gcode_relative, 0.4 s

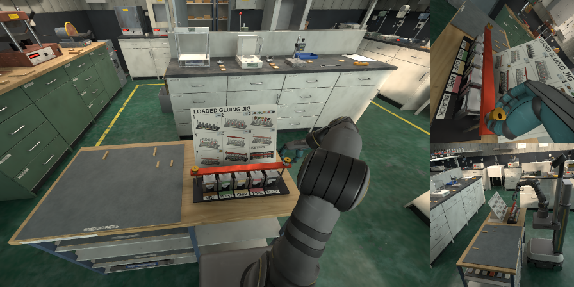R 428 -190 152, -1 1 -100, 58 81 0, 19, tips 14 23 104, 18 54 105, 3 56 105. Base. Camera 23 149 633, 74 -8 -67, -10 -99 0

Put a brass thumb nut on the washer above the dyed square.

G91 G1 X-0.8 Y-1.7 Z-3.2 A0.5 B0.0 C35.0 S4.3
M100 (thumb) 0.1 1.0 0.0
